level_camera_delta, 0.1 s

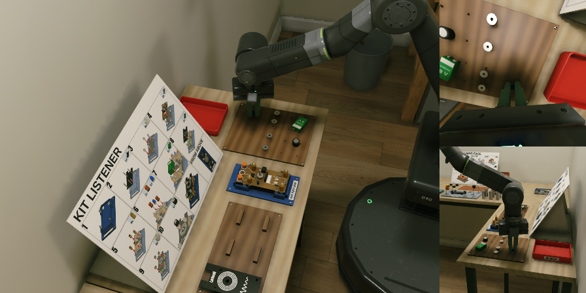R 25 971 905, 0 100 0, -100 0 -3, 8. Camera 995, -6 78 63, 100 8 0

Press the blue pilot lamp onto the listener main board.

R499471495500500500492
